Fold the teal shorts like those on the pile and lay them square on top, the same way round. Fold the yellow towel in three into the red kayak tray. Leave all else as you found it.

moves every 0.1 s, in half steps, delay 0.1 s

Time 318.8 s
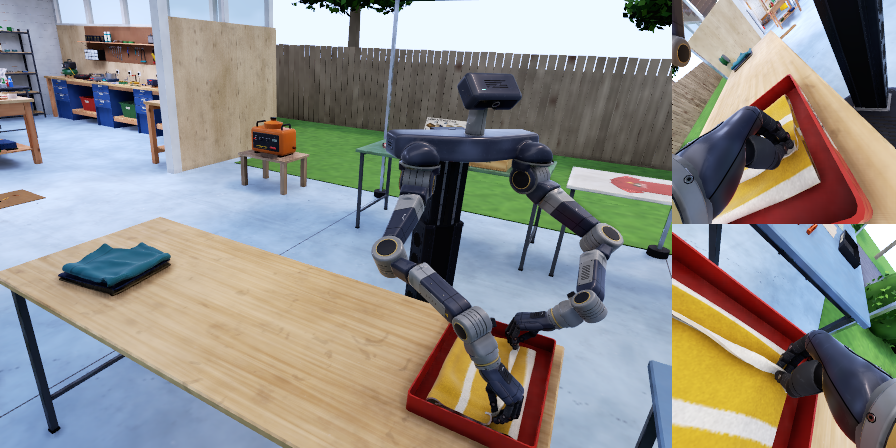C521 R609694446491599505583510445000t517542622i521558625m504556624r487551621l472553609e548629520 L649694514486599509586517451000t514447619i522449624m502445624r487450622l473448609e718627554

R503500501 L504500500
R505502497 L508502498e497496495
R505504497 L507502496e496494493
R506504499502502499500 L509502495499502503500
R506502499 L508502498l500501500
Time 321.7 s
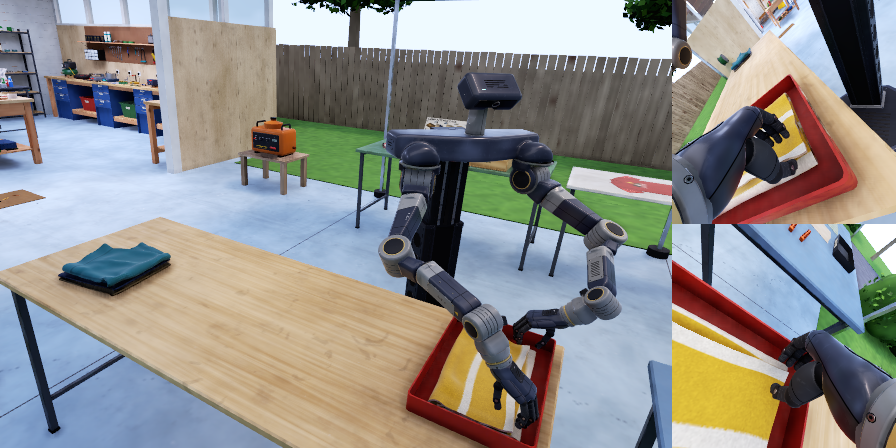C521 R614689442493600505582508444036t515522624i521573625m504573625r487573621l472575609e552627517 L656689510487599507586515451036t515479624i521428625m504428625r487427622l473425609e720623553

R497464506499500498500t500498500i500502500m500502500r500502500l500502500 L496464505498500496500t500503500i500498500m500498500r501498500l500498500
R494460506498500496500 L496462505
R494460506t500498500i500502500m500502500r500502500l500502500 L494462506499500498500i500498500m500498500r500498500l500498500
R494460506499500498500 L494462506498500496500
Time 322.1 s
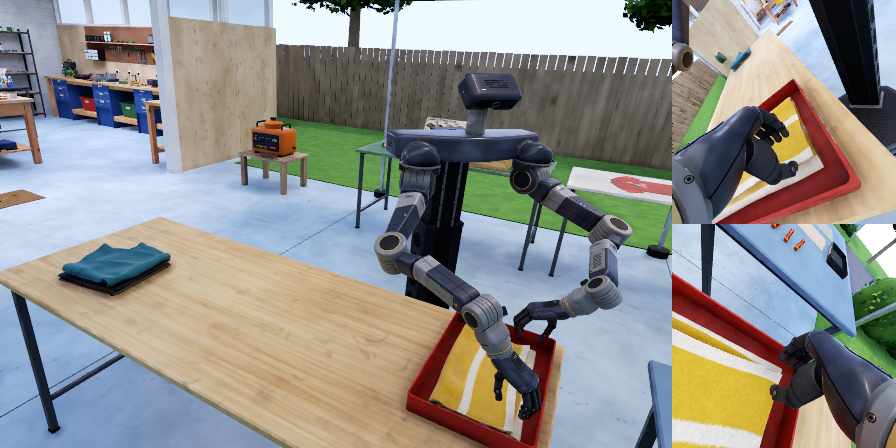C521 R614682443496600503583506444040t515519624i521575625m504575625r487576621l472577609e548624517 L655682510489599506586513450041t514481624i521426625m504426625r488425622l473423609e722619553

R495464507498500496500 L494464506e506478494
R497478504 L497478504
R499492503 L499492503
hold
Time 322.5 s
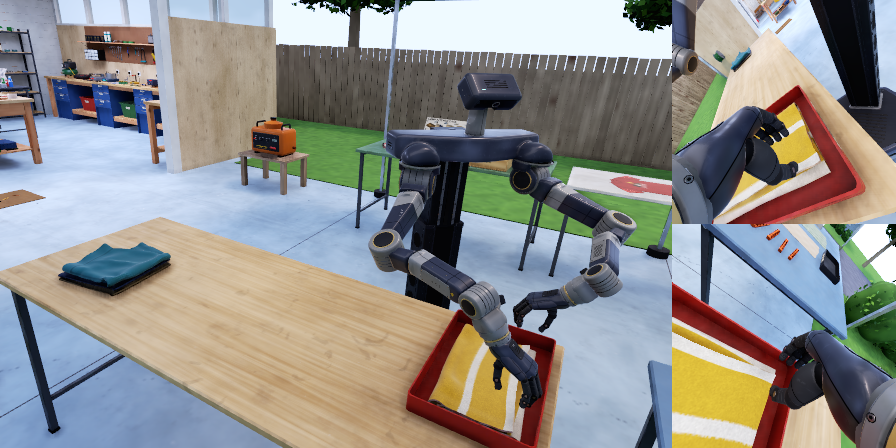C521 R613675443497600502583503444043t515518624i521576625m504576625r487577621l472578609e545623518 L654675511491599505586511450043t514482624i521424625m504424625r487424622l472422609e724615552

hold
hold
hold
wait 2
R497488511t500498500i500502500m500502500r500502500l500502500 L501488506499494498500t501503500i500498500m500498500r500498500l500498500
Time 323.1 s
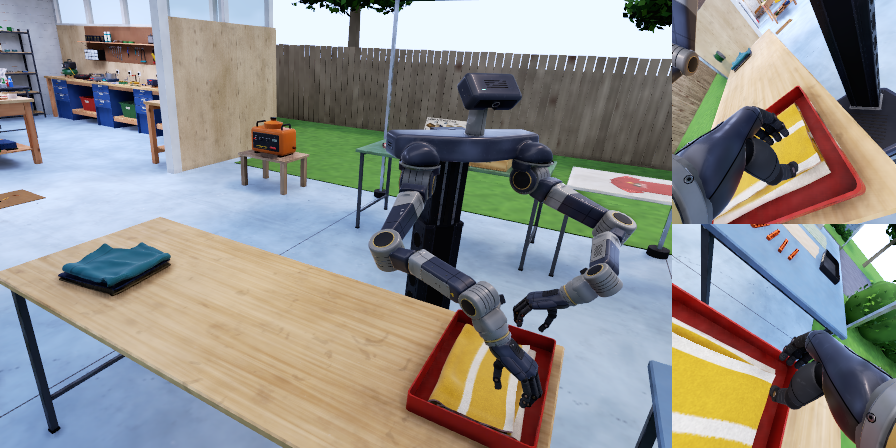C521 R613675443497600502583503444043t515518624i521576625m504576625r487577621l472578609e545623517 L654675511490599506586511450043t514482624i521424625m504424625r487424622l472422609e724615552

R494472519t500495500i500504500m500504500r500504500l500504500 L501474511499490498500t501505500i500496500m500496500r500496500l500496500
R494456526497502499500t500494500i500505500m500505500r500505500l500505500e473486508 L502458512498484496500t500506500i500495500m500495500r500495500l500495500
R493446533498504496500t500496500i500503500e467484511 L501446515498480496500t500504500
R492442536498502496500t500494500i500505500m500505500r500505500l501503500e468486513 L503442519498478496500t500506500i500494500m500494500r500494500l501497500
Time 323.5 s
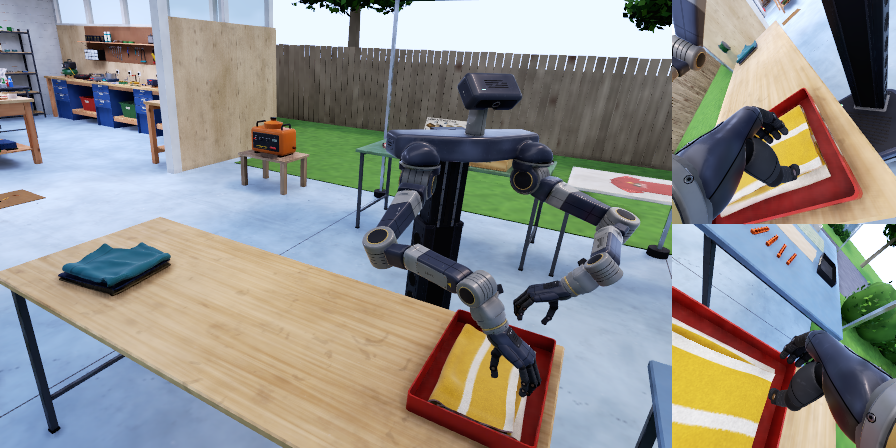C521 R612669447498600501582502443052t515513624i521581625m504581625r487581621l472583610e541621519 L655669512492600504591509459052t515487624i521420625m504420625r487419622l472417609e728613555

R492444539499502498500t500497500i500503500m500503500r500503500l500503500 L502446520498476496500t500503500i500497500m500497500r500496500l500497500
R488458545499506498500t500495500i500506500m500505500r500505500l500506499 L498458517499476498500t500505500i500494500m500494500r500494500l500494500
R484472554500508500500i500503500l500504500 L496472518499474498500t500503500i500497500m500497500r500497500l500496500
R480478559500508500500t500495500i500505500m500505500r500505500l500505499 L496478518501474497500t500505500i499495500m500495500r500495500l500496499e520482521
